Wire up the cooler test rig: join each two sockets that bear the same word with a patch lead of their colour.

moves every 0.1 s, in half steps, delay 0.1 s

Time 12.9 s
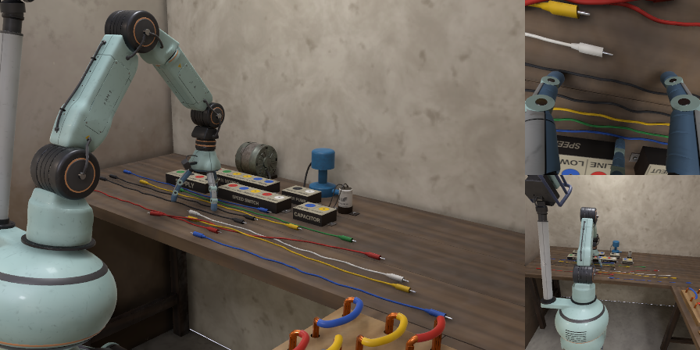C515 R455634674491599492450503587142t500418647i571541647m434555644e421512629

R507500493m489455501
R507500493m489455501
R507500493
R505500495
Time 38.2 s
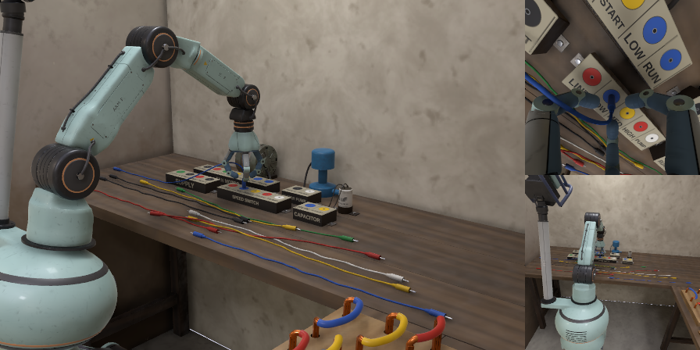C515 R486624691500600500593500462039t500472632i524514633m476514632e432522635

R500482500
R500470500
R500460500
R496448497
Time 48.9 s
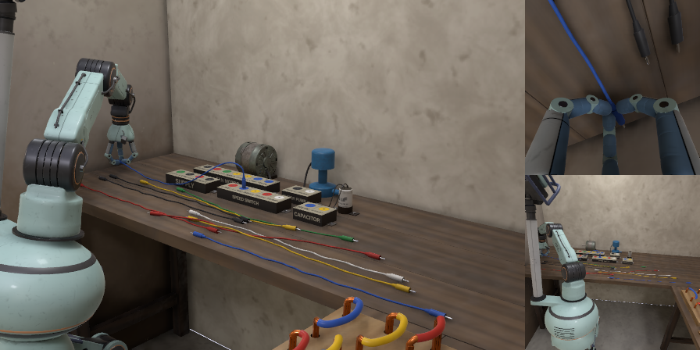C515 R372632773492599507402491517006t500490630i511508632m490500631e382546685

hold
R507480491
R519458480
R533444466500500498500
R545440454499498494500
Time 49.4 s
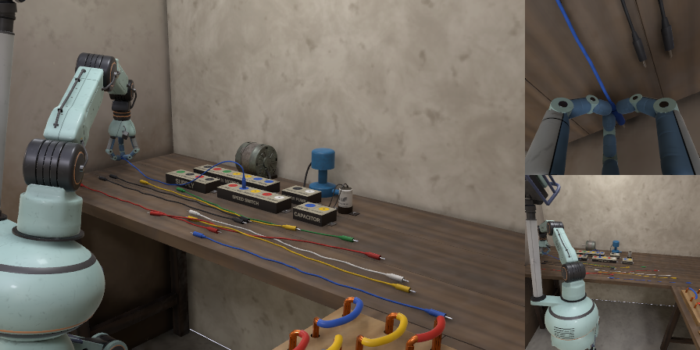C515 R375626770492599507402491517006t500490630i511508632m490500631e383542683

R557446439497498490500
R566458430496498487500
R571468425494498485500i486490491
R571476423494498485500
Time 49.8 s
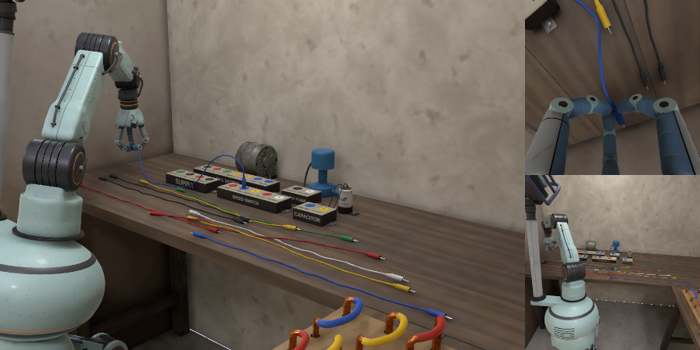C515 R388616757500600506401499516006t500490630i511508632m490500631e387528672

R571482423494498483500t500506496
R573482423492496483500i486490490
R573482423490496483500m513499492
R571482425490498483500
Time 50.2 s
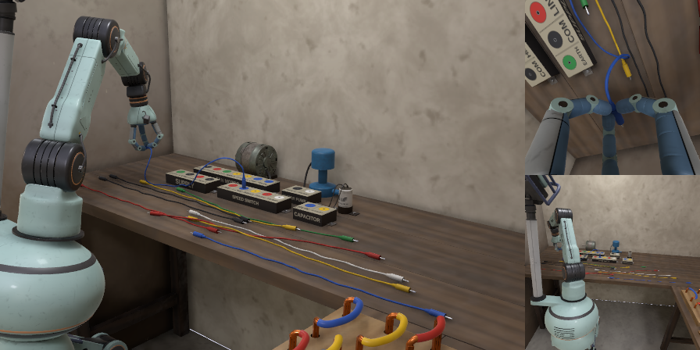C515 R405612740512599502402511513006t500490630i511508633m490500631e391517660

R571482425491498481500
R571482425491496481500
R573482423491496481500
R575480424489496480500
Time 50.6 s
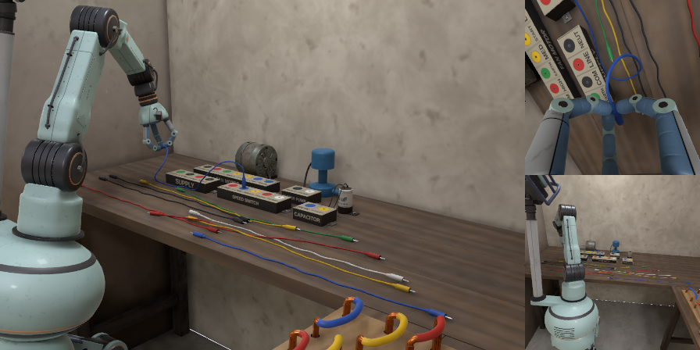C515 R421608723525597496404525510006t500490630i511508633m490499630e393510649

R573480423486496482500
R573482423486496482500
R573482425487496480500
R573482423487496480500
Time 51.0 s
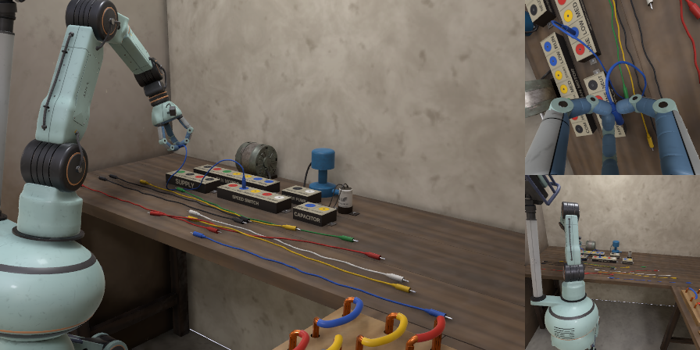C515 R437603706538592490408538504006t500490630i511508633m490499630e394505639

R573482423486496482500
R573482425486496482500
R574482429484496484500
R582482435484496484500
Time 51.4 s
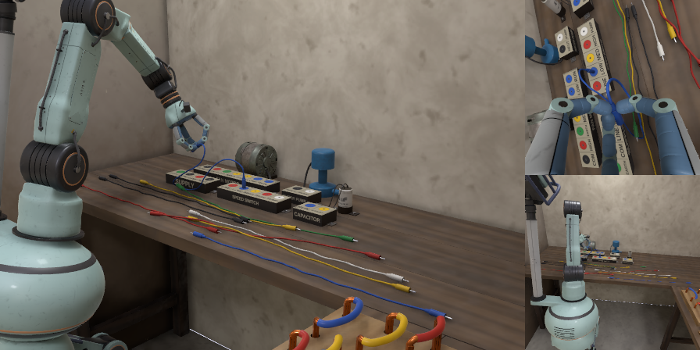C515 R454599689550585483414550497006t500490630i511508633m490499630e394502631

R590484462484496484500
R598486493484496484500
R594494533486496486500
R586498562486496486500
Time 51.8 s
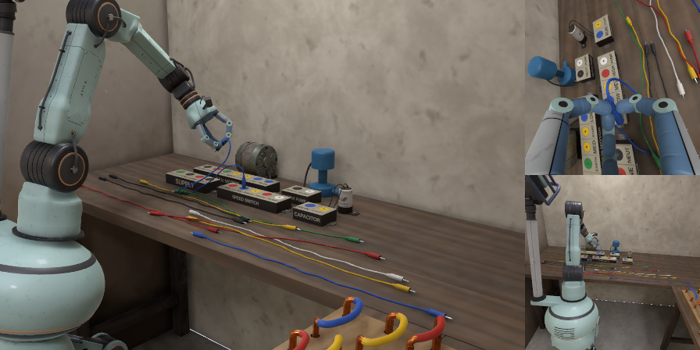C515 R474596683559577475420558488006t500490630i511508633m490499630e398503632

R580500578486496486500
R575502583486496488500
R571510583487496488500
R571522583489496488500
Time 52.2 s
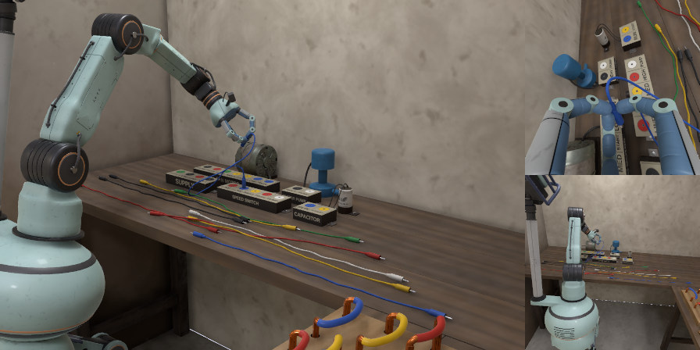C515 R491596699566569469425563480006t500490630i511508633m490499630e408514648

R559548569489496490500
R545572553489496490500
R528584534493496493500
R512580516497498495500
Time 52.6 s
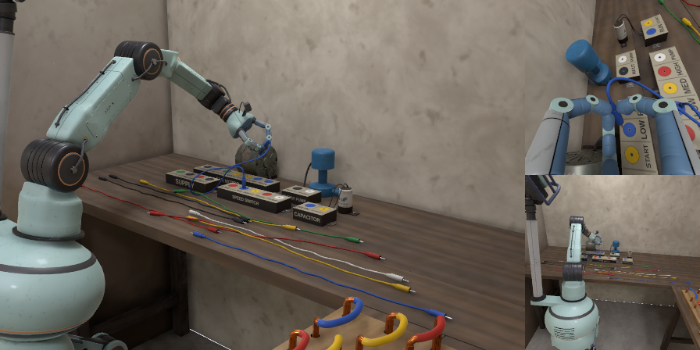C515 R503607713571562465429566473006t500490630i511508633m490499630e417532664

R503566505
R500548502
R498526500
hold
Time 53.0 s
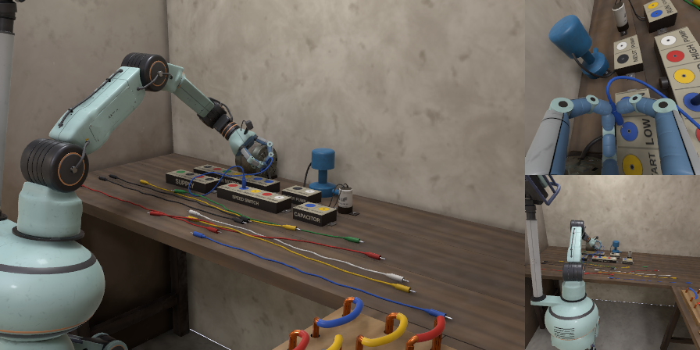C515 R503620714572560465430566472006t500490630i511508633m490499630e420541669

hold
hold
hold
R498508500496494501500
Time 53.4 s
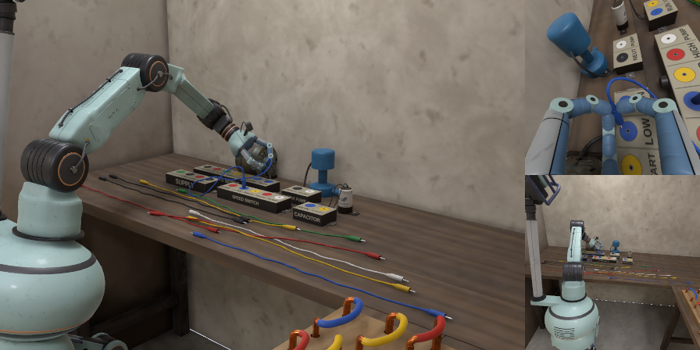C515 R503620714572560465431566472006t500490630i511508633m490499630e420541669

R496516499492490503500
R498514498494494503500
R505510495
R509508493
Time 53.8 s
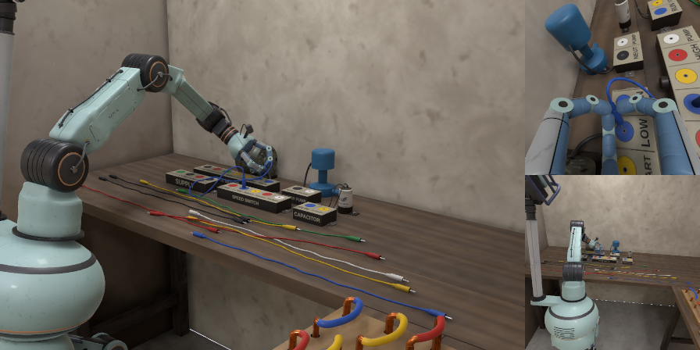C515 R503623713572560466431564466006t500490630i511508633m490499630e420541669

R509508495
R505506497
hold
hold
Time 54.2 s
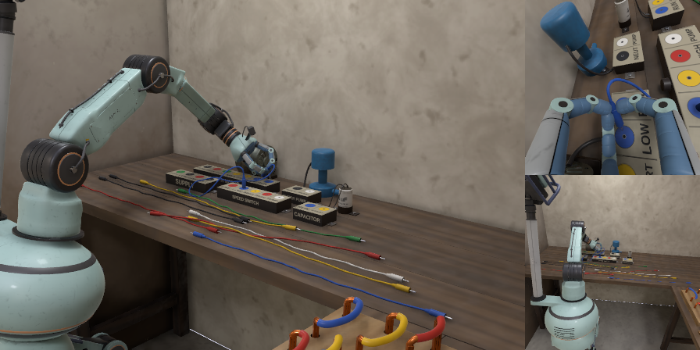C515 R504624712572560466431564466006t500490631i511508633m490498630e421542669

hold
hold
R498500502
R494500503
R494502503
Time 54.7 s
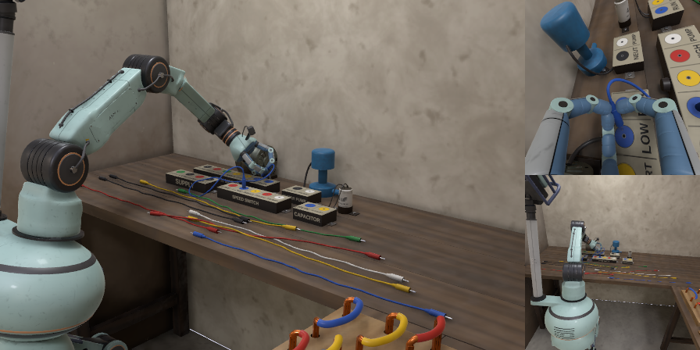C515 R504624712572560466431564466006t500490631i511508633m490498630e421542669

R494504503
R493504505
hold
R495504503
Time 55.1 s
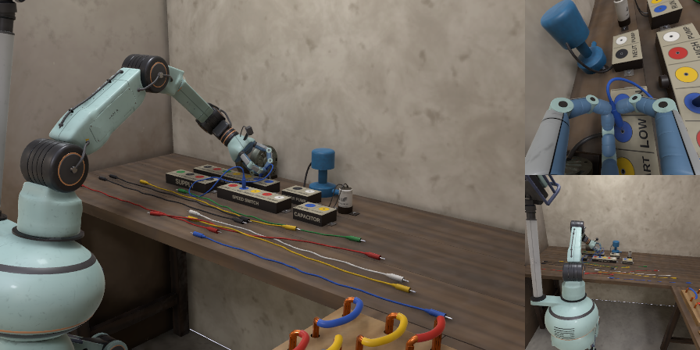C515 R502624713572560466431564466006t500490631i511508633m490498630e420542670

hold
R495500503498500502500
R491498505495502503500
R489498509495504505500
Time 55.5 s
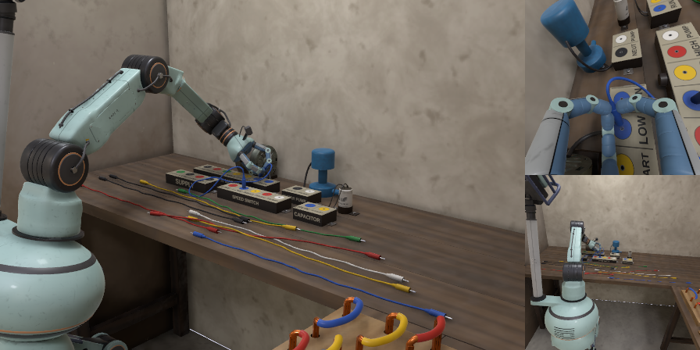C515 R502624714571561465430563466006t500490631i511508633m491498630e420542670

R486498510497504506500
R484498510497504506500
R484498512497504506500
R484502510499506504500
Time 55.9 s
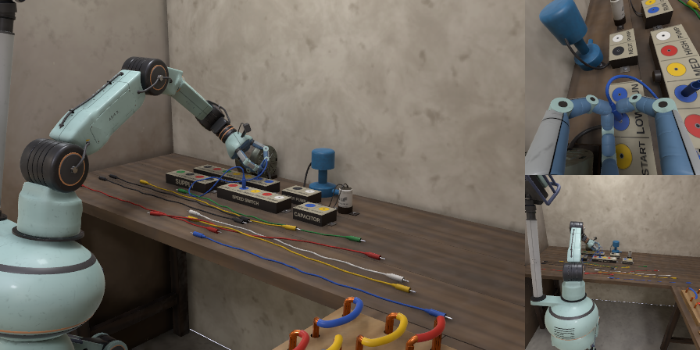C515 R499623715568562461427559466006t500490630i511508633m491497630e419544671

R487504508499506504500t500507496m512501493
R489504507
R493504505502502502500
R495504503
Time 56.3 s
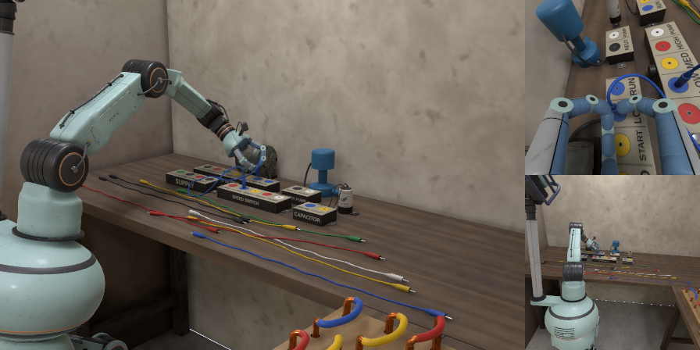C515 R496623717565564459424557469006t500490631i510509633m491497630e419546673

R498504502500502500500
hold
hold
hold
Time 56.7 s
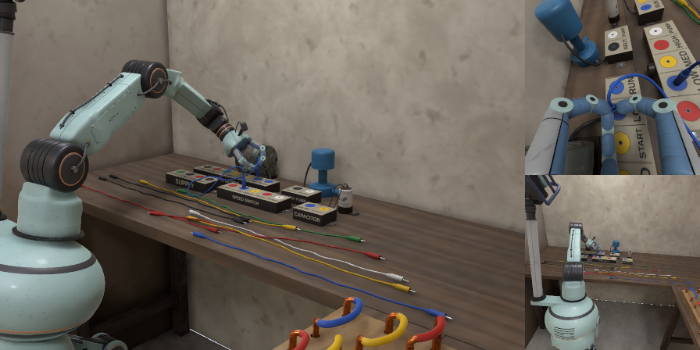C515 R496623717565564458424558470006t500490631i510509633m491497630e418546673

hold
R500506500
R502508500
R502512500
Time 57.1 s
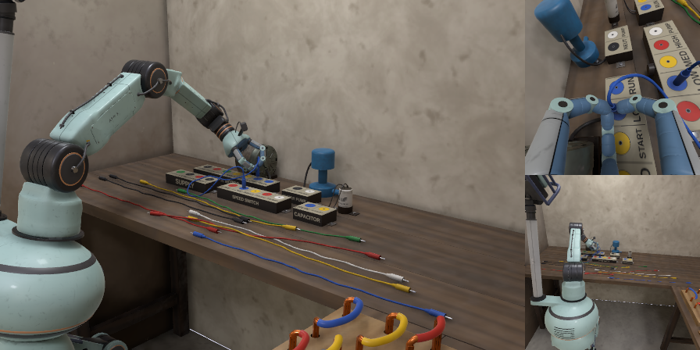C515 R496623717565564458424558470006t500490631i510509633m491497630e419546673

R500514500
R500510500
R500512502
hold
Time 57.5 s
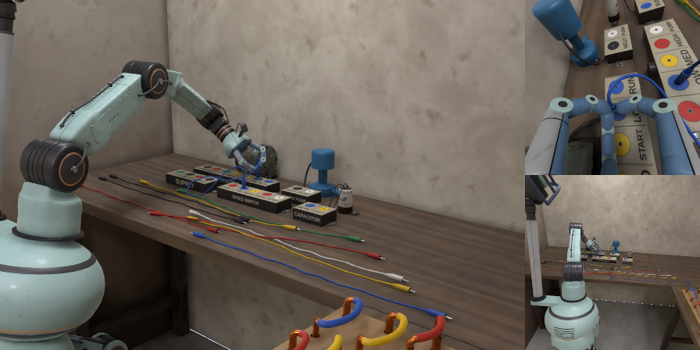C515 R496624717565564459424558470006t500490631i510509633m491497630e419546673

hold
hold
R500506500t500506496i488491492m508499495
R500504500502500502500t500502498i495497497m504500498
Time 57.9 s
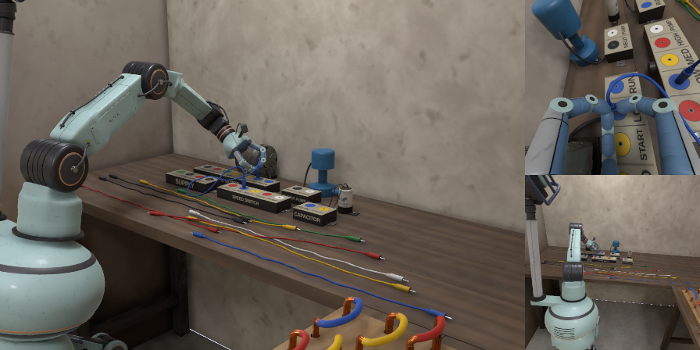C515 R496624717565564458424558470006t500489631i511508633m491497630e419547674

R500500500510502514500t500499500i501500500m499501500
R500498498519506525500t500497500i503502500m498502500
R503494494528510534500t500497500i504502500m496503500
R503490496531510539500i503502500m497502500
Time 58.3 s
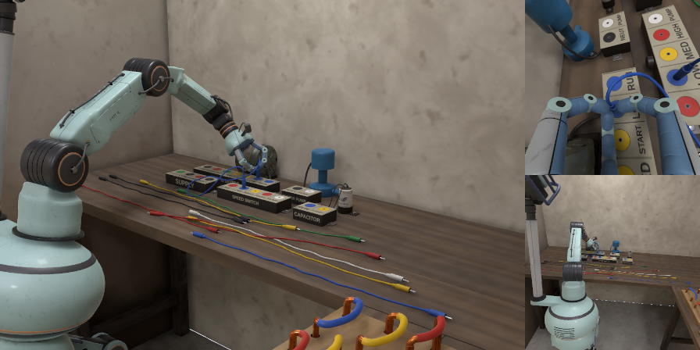C515 R496624717555575463416550477010t500487631i512509633m489498630e420544671

R503488496533510541500i501501500m498501500
R503490496535512541500i500499500m498504501
R503490496534512543500t500499501m498506502
R502492498533510541500i500498499m499507502
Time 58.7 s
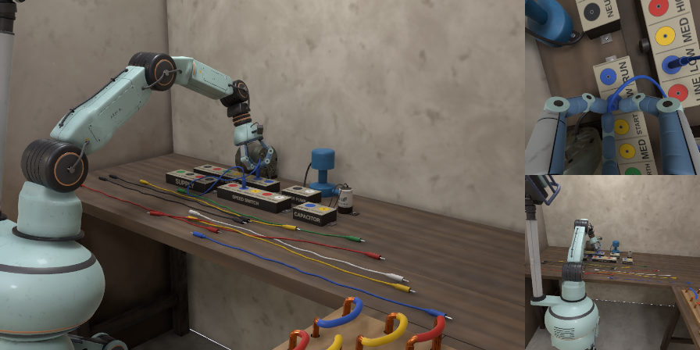C515 R496623716526595481404526495015t500485631i514510633m486501631e426540664

R502496500529510536500t500499501
R502498500526508530500m500503501
R500500500516504518500
hold
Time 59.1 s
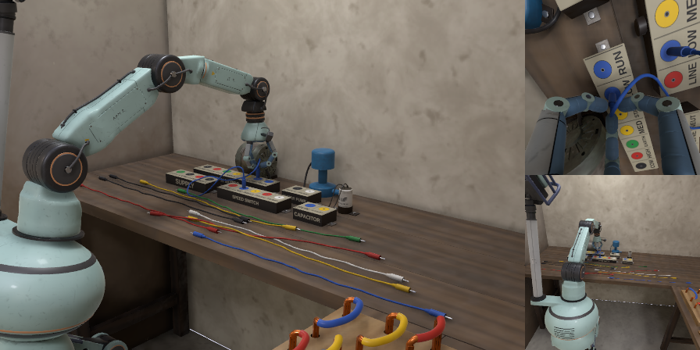C515 R495622717502600500400502503016t500484632i514508632m486507632e433540658

hold
R502502500t500505500i496498500m504498500
hold
Rt500505500i496497500m504498500
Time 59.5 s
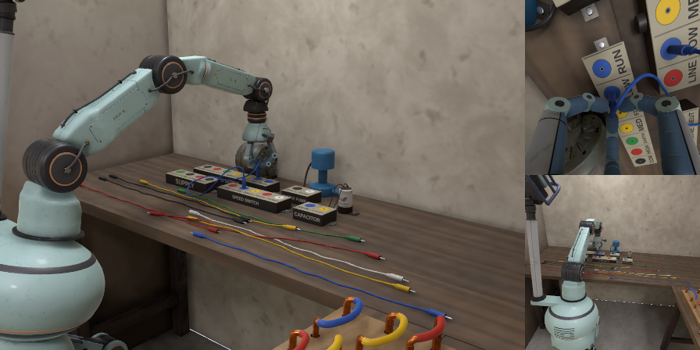C515 R495622717500600501400500504012t500487633i513507633m488507633e434541658

Rt500502499i497498498m503498498
Rt500506495i491495493m510495493
R500502500t500507495i490494493m510494493
R500506500t500505497i493496495m506497496
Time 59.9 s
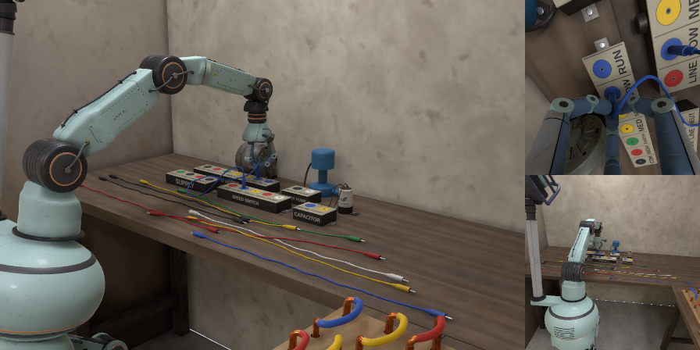C515 R495622717500600501400500504003t500490631i509506631m493504630e434541658

R500510500m505497497
R500516500i492495495m506497496
R500522500t500506497
R500526500t500507496i491494494m507496495
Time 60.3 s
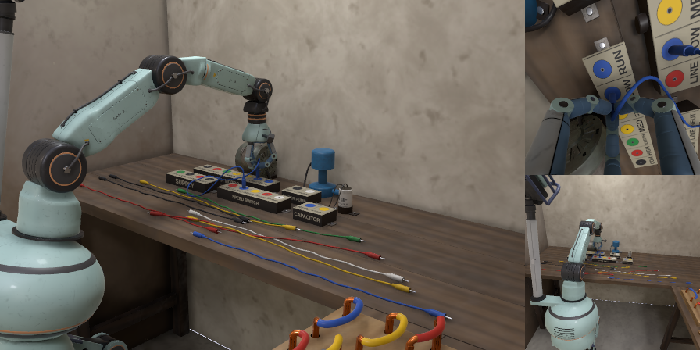C515 R496623717501600501400500504003t500490631i509506631m493504630e434541658

R500528500i490493493m508495495
R500532502t500508495i489492492m510494493
R500534502t500510494i487491490m512493491
Ri486491490
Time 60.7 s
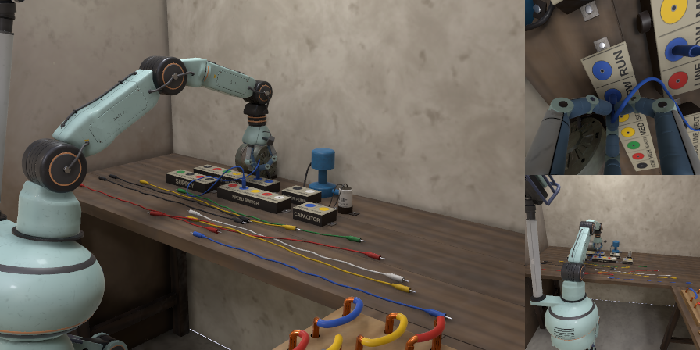C515 R496624717501600501400501504004t500490630i509507631m492504630e434542658

Rt500511494i485490489m514492489
Rt500512493i484490488m515491488
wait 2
R498516500
R498506500
R498500500
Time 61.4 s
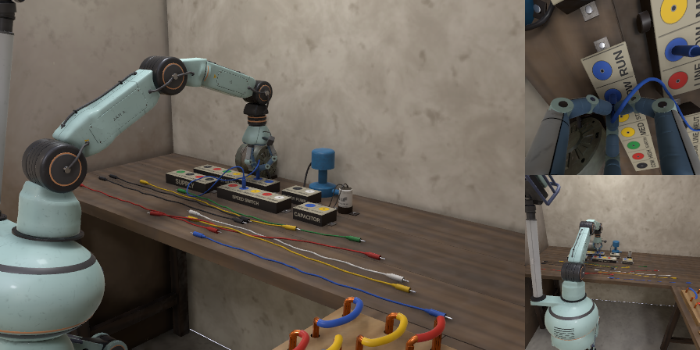C515 R496624717501600501400500504004t500490631i509506631m493504631e434542658

R500496500t500511493i485490488m514492489
Rt500510494i487491490m512493490
R500498500t500508495i489493492m509495493
Rt500505497i494496496m505498497
Rt500504498i495497497m503498498
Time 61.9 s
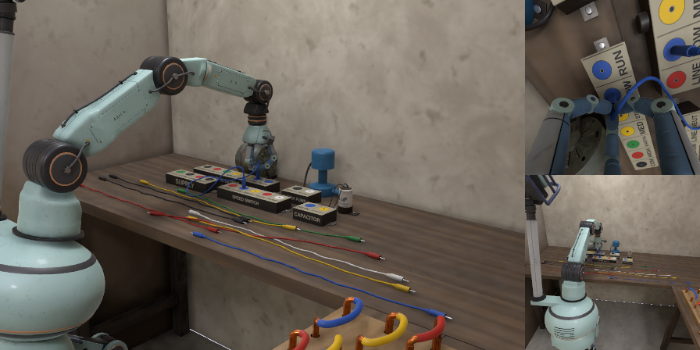C515 R496624717500600501400500504003t500490632i509506632m493504632e434542658

Rt500503498i496497497m502499498
Rt500498499i501499498m498501499
Rt500489500i509504500m489506501
Rt500483502i514508500m484509501
Rt500485501i513507501m486508501
Rt500492500
